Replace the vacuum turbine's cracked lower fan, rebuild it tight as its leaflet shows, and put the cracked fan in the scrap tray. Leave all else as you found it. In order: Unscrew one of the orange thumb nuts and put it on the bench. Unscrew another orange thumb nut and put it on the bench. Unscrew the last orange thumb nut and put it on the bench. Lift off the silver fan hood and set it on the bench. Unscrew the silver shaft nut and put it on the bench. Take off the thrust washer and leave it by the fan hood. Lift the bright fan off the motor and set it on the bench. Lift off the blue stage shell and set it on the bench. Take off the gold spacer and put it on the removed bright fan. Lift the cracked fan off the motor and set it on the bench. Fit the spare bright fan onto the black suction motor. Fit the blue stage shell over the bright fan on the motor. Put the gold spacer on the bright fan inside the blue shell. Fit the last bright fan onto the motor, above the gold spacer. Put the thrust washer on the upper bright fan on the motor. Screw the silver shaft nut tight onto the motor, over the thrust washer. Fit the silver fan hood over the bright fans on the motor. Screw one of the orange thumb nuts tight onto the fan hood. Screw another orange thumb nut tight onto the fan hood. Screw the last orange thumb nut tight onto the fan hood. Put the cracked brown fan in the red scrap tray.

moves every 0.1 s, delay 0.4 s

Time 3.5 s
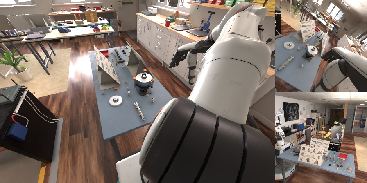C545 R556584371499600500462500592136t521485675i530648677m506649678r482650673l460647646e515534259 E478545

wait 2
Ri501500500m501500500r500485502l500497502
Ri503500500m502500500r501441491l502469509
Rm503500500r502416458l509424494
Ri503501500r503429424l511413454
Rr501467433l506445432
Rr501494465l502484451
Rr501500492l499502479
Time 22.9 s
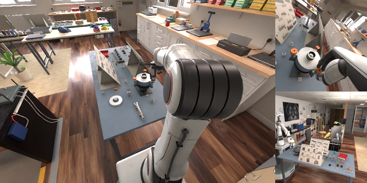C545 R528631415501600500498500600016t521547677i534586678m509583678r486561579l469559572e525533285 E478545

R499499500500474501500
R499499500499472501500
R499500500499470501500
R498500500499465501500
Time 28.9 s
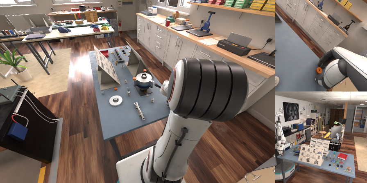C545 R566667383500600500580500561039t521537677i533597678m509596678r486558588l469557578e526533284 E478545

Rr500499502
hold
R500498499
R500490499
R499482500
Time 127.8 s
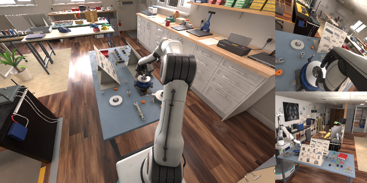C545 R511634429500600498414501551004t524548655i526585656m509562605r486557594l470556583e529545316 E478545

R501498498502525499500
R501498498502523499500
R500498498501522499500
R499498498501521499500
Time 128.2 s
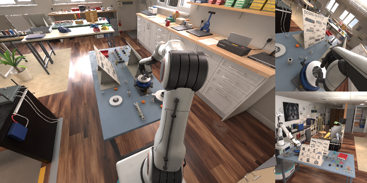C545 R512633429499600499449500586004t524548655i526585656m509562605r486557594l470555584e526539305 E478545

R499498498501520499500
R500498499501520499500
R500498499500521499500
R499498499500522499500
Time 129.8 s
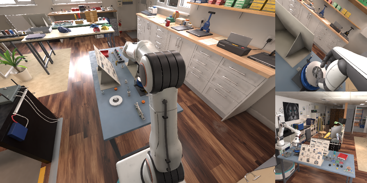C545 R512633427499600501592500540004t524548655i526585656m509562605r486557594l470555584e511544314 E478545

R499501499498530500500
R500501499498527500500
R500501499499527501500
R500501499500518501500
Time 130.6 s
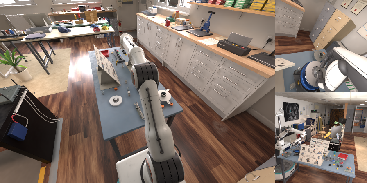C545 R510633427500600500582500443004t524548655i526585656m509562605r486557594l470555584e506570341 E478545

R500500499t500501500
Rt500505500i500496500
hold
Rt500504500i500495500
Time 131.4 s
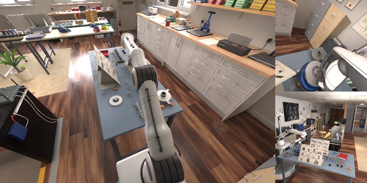C545 R510633427500600499580499441000t524552655i526582656m509562605r486557594l470555584e506571343 E478545

Rm500500496r500500496l500501497
R501500499500492500500t501504498i501496498m500500495r500500496l500500496
R502499499500481500500i500495498m500500495r500500496l501501496
R501499499500475500500t500505498m500500496r500500496l501501497
R501499499501472500500t501506498i501494498m500500496r500500496l501501497
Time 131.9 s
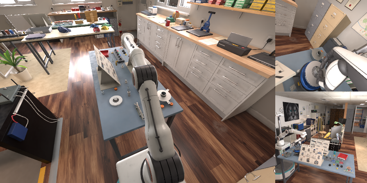C545 R510633427500600499580499441000t525552655i526580657m509562603r486557593l470556583e506571343 E478545

R501499500501466500500i501494497m500500496r500501496l500501497
R501499500501462500500t501507497i501493497m500500496r500501496l500501497
R501499500500460500500t501508497m500500496l500501497
R501499500500459500500t502508496i502492496m500501496r500501497
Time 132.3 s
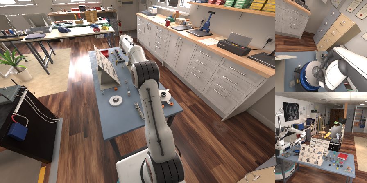C545 R511633427500600499596499472000t524552655i526580657m509562598r486557588l470557578e506559333 E478545

R501499501501457500500i502491496m500501497r499501497l500501498
R501499501501456500500
R500499501501455500500m500501498r499502498l500501498
R500499501501458500500
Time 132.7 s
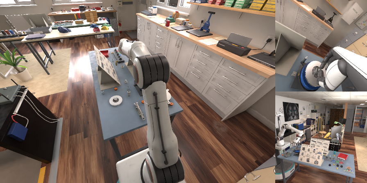C545 R512633427500600499595500531000t524553655i526580657m509563592r486558583l469558575e511546316 E478545

R500498501502474500500
R499498500502490501500t502509496r500502498
hold
R499499500
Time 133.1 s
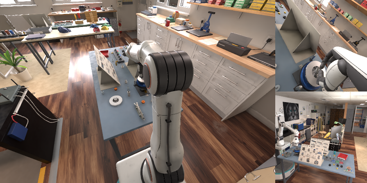C545 R512633428501600499555501583000t524553655i526580657m509564590r485560581l469559573e518538302 E478545

Rt502507497i501493497
Rt501503499i500497499
Rt500499500i500501500r500499500
hold
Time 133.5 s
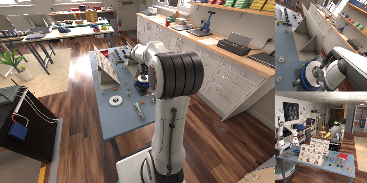C545 R512633428500600501547500588000t523553655i526580657m509564589r486561579l469559572e519537299 E478545

Rt500497500i500502500
Rt500497500i500503500
Rt500496500i499504500
Rm500498506r500499505l501498505
Rt501499500m500499508r500498505
Rm500499508r500496506l501497508
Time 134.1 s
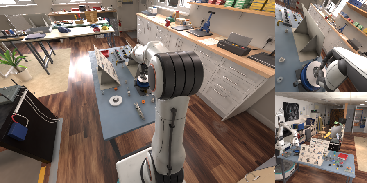C545 R512633428500600501548500588001t523551655i526582657m509564589r486560580l469559572e519537299 E478545

Rr500498507l500499505
Rm500500503r500499506l500500504
R500499499500502500500m499500503r500501505l501500502
R500499498499517500500m499500503r500500503l501500502
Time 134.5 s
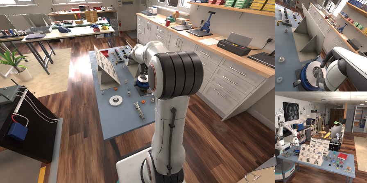C545 R512633428500600501548500588005t524548655i525585657m509563596r486559584l469557577e519537299 E478545

R499500497499535500500i500500499m500500503r500500503l501500502
R498500498500544499500m500500503l500500502
R498500499500546499500m500500503l500499502
R498500499500546499500m500500503
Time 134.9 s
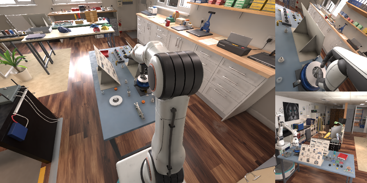C545 R512633428500600500552500586004t524548655i525585657m509562600r486557591l469556582e518538301 E478545

R498501499499543499500
R498501498498529500500m500500502
hold
R501499498499502500500
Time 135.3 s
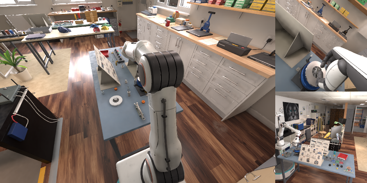C545 R512633427500600501593500536004t524548655i525586656m509562603r486557594l469556584e511545316 E478545

hold
R500500500t500502499i500499500
Rt500505499i500495500
hold
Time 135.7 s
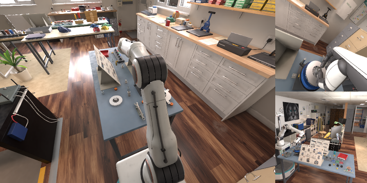C545 R511633427500600500600500503004t524548655i525586656m509562605r486557594l469555585e508551323 E478545

Rt500504500i500495500
Ri500499500
Rt500502501
Rt500503500
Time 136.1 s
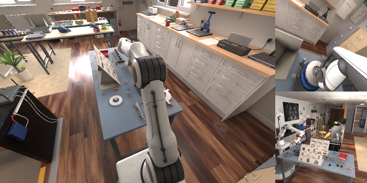C545 R511633427500600500600500502000t524551654i525583657m509562605r486557594l469555585e508551324 E478545

Rt500504500
Rt500501499i500497499
Rt501504497i501494497m500500496r500501497l501501497
R501500499500498500500t501507496i502491496m500499495r500500496l501501496
R502499499500485500500t501507496r500500496
R502499500500468500500t501508496m500500495r500500496l501501496
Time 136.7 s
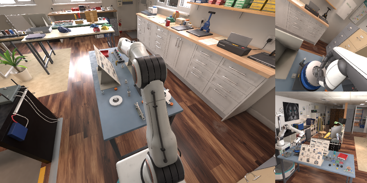C545 R511633427500600500600500503000t524555655i525582657m509562605r486557594l469555585e508551324 E478545

R502499500500459500500m500500495r500500496
R502499501500457500500r500500496l501501497
R501499501501456500500m500500496r500501496l500501497
R501499501501455501500m500500496r500501496l500501497
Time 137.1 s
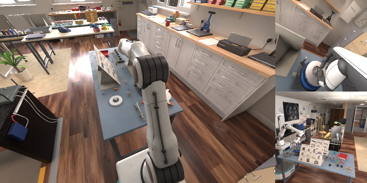C545 R512633427500600499596500527000t524554655i526581657m509561600r486557589l470557580e510546317 E478545

R501499501501461501500
R501499501501469501500t503509495m500501496r499501496l500501497
R500499500501474501500
R500499500501475501500
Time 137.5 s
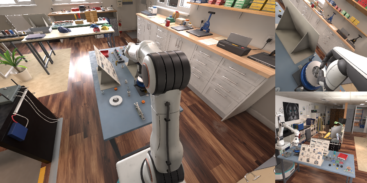C545 R512633428501600499559501581000t523554655i526581657m509561594r486558584l470558576e517538303 E478545

R500499501501477501500m500502498r500502498l500500499
R500499501501479501500
R500499500501480501500
R500499500500482501500
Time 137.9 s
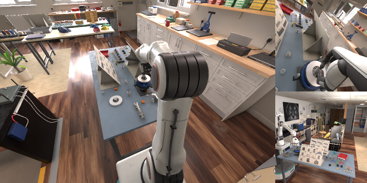C545 R512633428501600499518501598000t523554655i526581657m509562590r486558581l469559573e521536298 E478545

R500497500500489501500
R500496500500496501500
R500496500
hold
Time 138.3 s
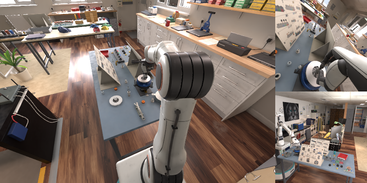C545 R512633428501600500487500599000t523553655i526581657m509564589r486560579l469559572e523536298 E478545

hold
R499491499
R498483497501501500500
R495484491501504500500
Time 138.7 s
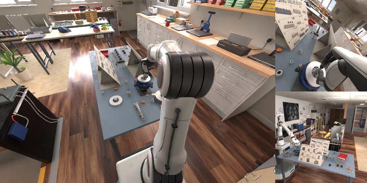C545 R512632429500600500483500599000t524553655i526581657m509564589r486560579l469559572e524537299 E478545

R490491485500507500500
R484499478499510500500
R480505472499512499500
R478510469500513499500
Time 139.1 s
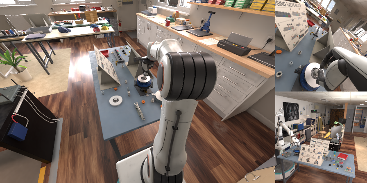C545 R511627427500600501486499599000t524554655i526581657m509564589r486560579l469559572e523536295 E478545

R476512467500514500500
R476516467499515500500
R475520466499516500500
R475525466499515500500
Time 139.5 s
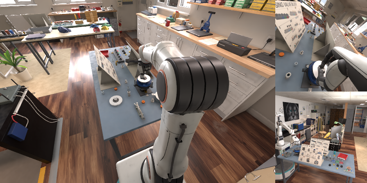C545 R503629416500600501504499600000t524554655i526581657m509564589r486560579l469559572e522533285 E478545

R476532466499515499500
R477537468499514499500
R476540468499514500500
R477540469499514501500
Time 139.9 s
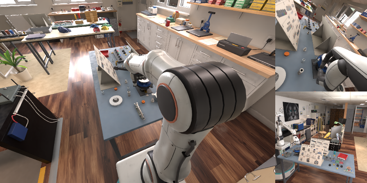C545 R493638401500600501527499596000t524554655i526581657m509564589r486560579l469559572e521533279 E478545

R479537471499513500500
R481534473498512500500
R485527479499509501500
R491522486499506501500
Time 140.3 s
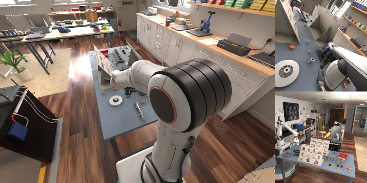C545 R483654388500600502547498588000t524554655i526581657m509564589r486560579l469559572e517533283 E478545

R496519492
R499517497
R500513499499500500500
R501508500
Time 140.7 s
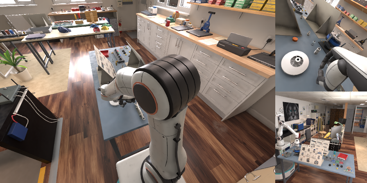C545 R476667379501600501560498580000t524554655i526581657m509564589r486560579l469559572e510535289 E478545

hold
hold
Rt502508496i501494497r499501500
Rt501503499i500497499r500501500
